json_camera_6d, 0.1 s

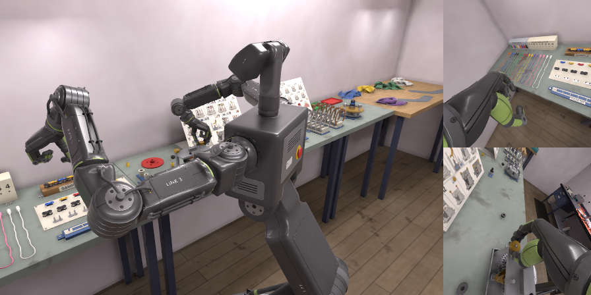R -100 -26 1527, 0 90 43, 95 -14 29, 20, tips 12 30 124, 26 63 125, 11 66 126, -11 43 56, -22 42 51. L -453 44 849, 0 82 57, 100 0 0, 23, tips 17 -20 107, 16 -73 108, 6 -44 74, -10 -40 66, -22 -39 60. Base. Camera 769, -1 -91 -42
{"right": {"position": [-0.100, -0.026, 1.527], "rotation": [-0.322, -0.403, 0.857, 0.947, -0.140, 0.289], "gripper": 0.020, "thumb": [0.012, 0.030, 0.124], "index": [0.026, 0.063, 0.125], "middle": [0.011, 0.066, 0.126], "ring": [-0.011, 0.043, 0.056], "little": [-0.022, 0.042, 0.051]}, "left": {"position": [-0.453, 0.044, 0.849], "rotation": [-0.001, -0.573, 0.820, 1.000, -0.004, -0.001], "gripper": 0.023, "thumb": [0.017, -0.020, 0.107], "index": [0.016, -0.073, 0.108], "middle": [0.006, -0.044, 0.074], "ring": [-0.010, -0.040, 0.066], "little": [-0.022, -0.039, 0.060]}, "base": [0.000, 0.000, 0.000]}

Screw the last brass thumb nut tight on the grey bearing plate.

{"right": {"position": [-0.103, -0.024, 1.523], "rotation": [-0.318, -0.400, 0.860, 0.948, -0.131, 0.290], "gripper": 0.024, "thumb": [0.012, 0.026, 0.124], "index": [0.026, 0.066, 0.125], "middle": [0.013, 0.069, 0.126], "ring": [-0.011, 0.043, 0.055], "little": [-0.022, 0.042, 0.051]}, "left": {"position": [-0.454, 0.044, 0.848], "rotation": [-0.001, -0.573, 0.819, 1.000, -0.004, -0.001], "gripper": 0.023, "thumb": [0.017, -0.020, 0.107], "index": [0.017, -0.074, 0.108], "middle": [0.006, -0.044, 0.074], "ring": [-0.010, -0.040, 0.066], "little": [-0.021, -0.039, 0.059]}, "base": [0.000, 0.000, 0.000]}
